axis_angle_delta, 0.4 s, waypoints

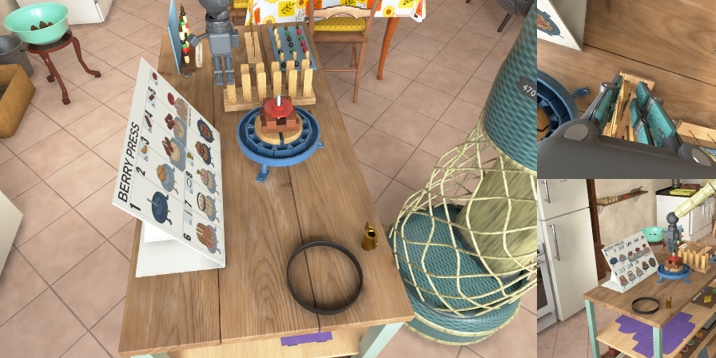R 752 -472 118, 1 -1 -100, -21 -98 0, 25. Base. Camera 908 414 726, -19 -61 -77, -95 32 -1

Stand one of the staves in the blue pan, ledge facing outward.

position: 0.0 0.0 0.0; gripper: 0.0
base: 0.0 0.0 0.0
